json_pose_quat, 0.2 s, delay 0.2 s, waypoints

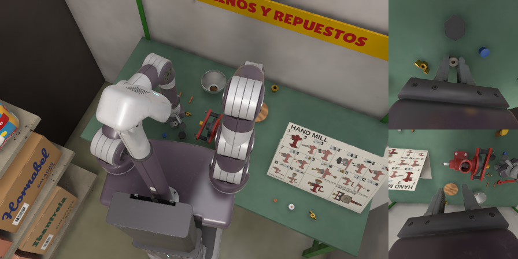R 312 -213 381, 0 0 -100, 0 100 0, 43. L 371 88 25, 0 0 -100, -51 86 0, 23. Base. Camera -288 -184 1515, 39 11 -91, 18 -98 -4
{"right": {"position": [0.312, -0.213, 0.381], "rotation": [0.002, 0.002, 1.000, -0.001], "gripper": 0.043}, "left": {"position": [0.371, 0.088, 0.025], "rotation": [0.000, 0.263, -0.965, -0.001], "gripper": 0.023}, "base": [0.000, 0.000, 0.000]}

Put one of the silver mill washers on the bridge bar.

{"right": {"position": [0.312, -0.212, 0.381]}, "left": {"position": [0.371, 0.088, 0.051], "rotation": [0.002, 0.263, -0.965, -0.002], "gripper": 0.001}}
